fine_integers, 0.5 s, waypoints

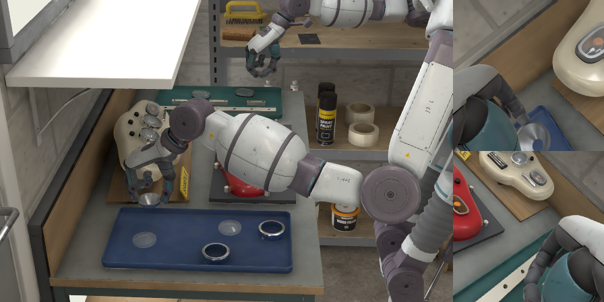R 464 -390 119, 0 0 -100, 91 42 0, 0, tips 24 48 133, 28 65 136, 9 54 86. L 722 268 77, 1 1 -100, -99 10 -1, 31, tips 22 -23 153, 22 -93 154, 9 -56 79. Base. Camera 451 1592 925, 6 -88 -48, -100 -6 -1
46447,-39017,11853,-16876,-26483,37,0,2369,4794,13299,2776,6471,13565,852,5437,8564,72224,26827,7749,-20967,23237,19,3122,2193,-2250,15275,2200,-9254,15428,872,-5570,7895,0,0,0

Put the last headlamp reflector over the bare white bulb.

46362,-38984,11900,-16881,-26487,44,0,2465,4979,13190,2792,6341,13450,849,5444,8562,63096,21735,11601,-20305,23903,83,1575,2195,-2904,15187,2286,-8582,15337,875,-5490,7955,5,12,2
